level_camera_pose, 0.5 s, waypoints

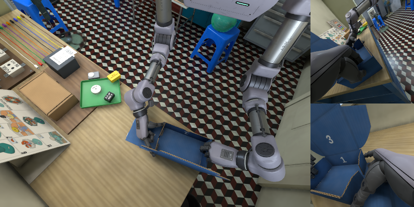R 59 681 158, 77 56 -30, -40 6 -91, 95, tips 9 -30 113, 27 120 117, 5 40 64, -11 38 58, -27 35 57. L 265 655 104, -16 98 7, 90 17 -40, 3, tips 14 -40 121, 21 -58 124, 5 -58 123, -12 -43 56, -28 -40 51. Base. Camera 1506, 5 89 45, 100 -6 0
R515670290577556470460506409095t500500500i500500500m500500500r500500500l500500500 L566664276484598507590517460003t500500500i500500500m500500500r500500500l500500500 B500500500

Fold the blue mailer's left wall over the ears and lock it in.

R515671290578554470460507409092t502502502i500499501r500500501l500501500 L566668276499600500591501459000t502490497i500503499m500502499r500501500l500500499
